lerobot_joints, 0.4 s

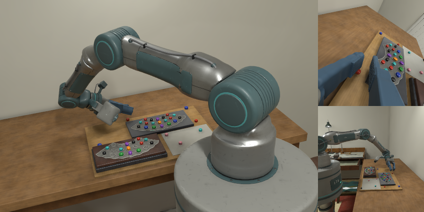R joints -50 77 57 -51 86 -52, 566 340 59, 34 -80 -50, -86 -48 17, 18. Torso joints 291. Base. Camera -724 154 755, 88 5 -47, 1 -100 -8
{"j1.pos": -50.0, "j2.pos": 76.9, "j3.pos": 56.8, "j4.pos": -51.0, "j5.pos": 86.5, "j6.pos": -51.7, "grip.pos": 20, "t1.pos": 290.6, "forward.pos": 0.0, "left.pos": 0.0, "turn_left.pos": 0.0}

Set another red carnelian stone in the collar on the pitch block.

{"j1.pos": -49.7, "j2.pos": 79.8, "j3.pos": 53.0, "j4.pos": -52.0, "j5.pos": 86.7, "j6.pos": -52.7, "grip.pos": 20, "t1.pos": 290.7, "forward.pos": 0.0, "left.pos": 0.0, "turn_left.pos": 0.0}
